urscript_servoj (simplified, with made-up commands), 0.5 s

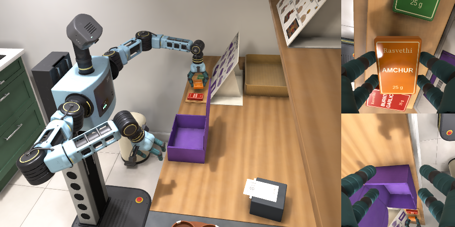R joints 73 92 -58 130 -72 75 51, 393 -260 1027, 25 38 -89, -96 24 -16, 56, tips 18 -36 131, 19 36 131, -19 37 131, -19 -36 131. L joints 99 75 -104 84 -87 85 19, 476 475 916, 0 0 -100, 98 19 0, 51, tips 19 33 131, 19 -34 131, -19 -34 131, -19 33 131. Torso joints 663. Base. Camera 673 -1121 1838, -19 80 -58, 98 19 -6
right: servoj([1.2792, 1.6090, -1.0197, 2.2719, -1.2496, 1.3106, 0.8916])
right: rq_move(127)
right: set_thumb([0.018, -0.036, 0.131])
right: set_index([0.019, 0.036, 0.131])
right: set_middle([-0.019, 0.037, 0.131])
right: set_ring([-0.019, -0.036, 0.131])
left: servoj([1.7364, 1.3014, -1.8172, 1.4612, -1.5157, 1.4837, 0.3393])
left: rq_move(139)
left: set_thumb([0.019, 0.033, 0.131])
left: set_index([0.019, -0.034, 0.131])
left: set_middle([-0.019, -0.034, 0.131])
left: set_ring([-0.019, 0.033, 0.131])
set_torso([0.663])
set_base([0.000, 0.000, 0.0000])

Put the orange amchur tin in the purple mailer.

right: rq_move(126)
right: set_thumb([0.018, -0.037, 0.131])
right: set_middle([-0.019, 0.038, 0.131])
right: set_ring([-0.019, -0.037, 0.131])
left: servoj([1.8158, 1.2294, -1.7386, 1.6133, -1.4864, 1.6312, 0.9216])
left: rq_move(173)
left: set_thumb([0.019, 0.025, 0.129])
left: set_index([0.019, -0.020, 0.129])
left: set_middle([-0.019, -0.019, 0.128])
left: set_ring([-0.019, 0.021, 0.128])
